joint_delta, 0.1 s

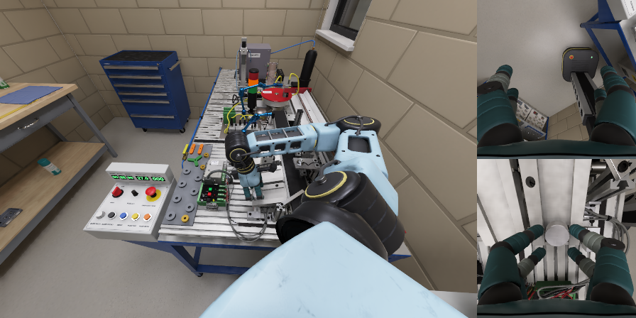R joints 34 81 -48 134 -102 104 100, 285 -333 75, -24 -21 -95, -66 75 0, 32, tips 19 -24 131, 19 24 131, -19 24 130, -19 -24 131. L joints 115 73 -87 116 -70 111 -43, 379 301 304, 0 0 -100, 0 -100 0, 112, tips 19 66 131, 19 -66 131, -19 -66 131, -19 66 131. Torso joints 751. Base. Head -46 46. Camera 109 -58 573, 48 -50 -72, -72 -70 0

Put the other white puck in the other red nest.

R482510488500481471496499t501500500m500500500r500500500
